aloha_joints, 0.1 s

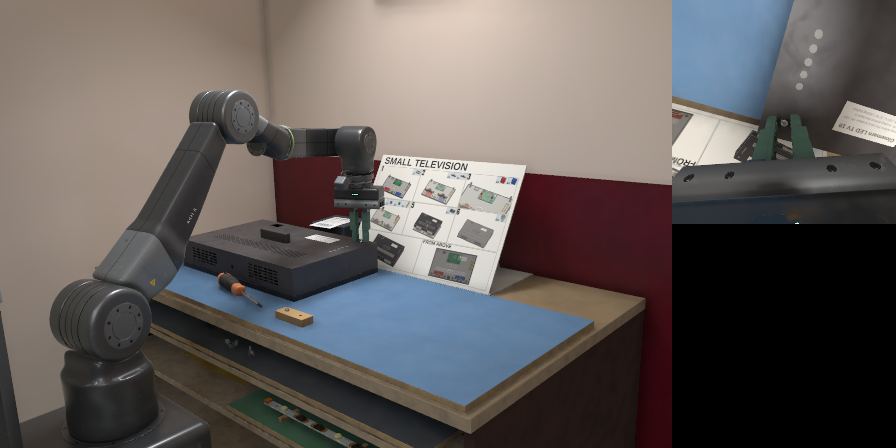R joints -10 53 43 0 84 168, 732 53 102, 0 0 -100, -38 92 0, 15. Torso joints 313. Base. Camera -351 -972 482, 68 70 -23, 71 -71 -4
[-0.175, 0.926, 0.742, 0.000, 1.467, 2.926, 0.13, 0.313, 0.000, 0.000, 0.000]

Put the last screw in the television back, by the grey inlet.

[-0.173, 0.873, 0.775, -0.002, 1.479, 2.804, 0.13, 0.313, 0.000, 0.000, 0.000]
